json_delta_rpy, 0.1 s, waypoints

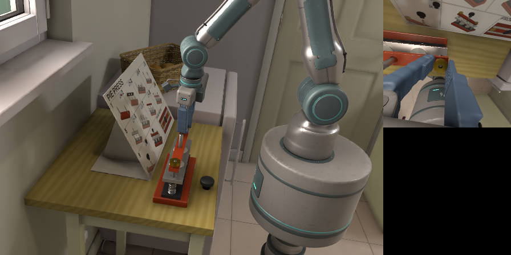R 424 10 147, -1 -10 -99, -17 -98 10, 28. Base. Camera 348 1070 710, 5 -88 -47, -99 -11 11

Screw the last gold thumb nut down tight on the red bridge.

{"arm": {"position": {"x": -6.4, "y": 3.3, "z": -2.0}, "rotation": {"roll": 1.0, "pitch": 0.0, "yaw": -30.7}, "grip": 0.21}, "base": {"forward": 0.1, "left": 0.0, "turn_left": 0.0}}
